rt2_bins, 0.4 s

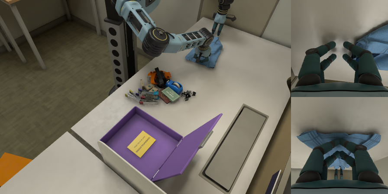R 449 -21 774, 0 42 -91, -100 0 0, 0, tips 18 -5 131, 19 5 131, -19 6 130, -19 -4 131. L 457 284 775, 0 0 -100, 0 -100 0, 17, tips 19 16 131, 19 -17 131, -19 -16 131, -19 16 131. Base. Camera 586 -1025 1563, -29 57 -77, 89 45 0

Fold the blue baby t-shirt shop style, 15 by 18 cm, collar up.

0 128 128 128 128 128 128 255 128 128 128 128 128 128 128 128 128 128 128 128 130 116 163 125 127 128 208 128 129 128 128 126 128 128 126 128 128 129 128 128 128 128
